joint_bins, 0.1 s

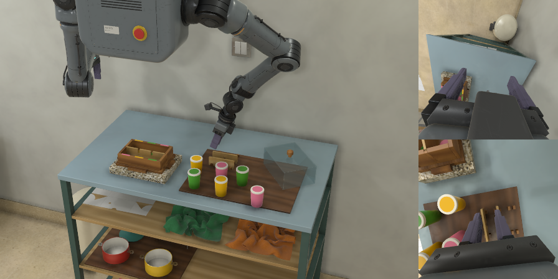R joints 45 40 -101 86 -32 -13 -148, 337 -157 105, 0 34 -94, 100 -1 0, 30. L joints -2 3 22 105 14 -105 57, 386 417 277, 1 -1 -100, 100 3 1, 94. Torso joints 771. Base. Camera -1598 -791 1288, 82 28 -50, 32 -95 0

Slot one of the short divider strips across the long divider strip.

129 131 128 122 128 136 123 81 128 128 128 128 128 128 128 255 128 128 128 128
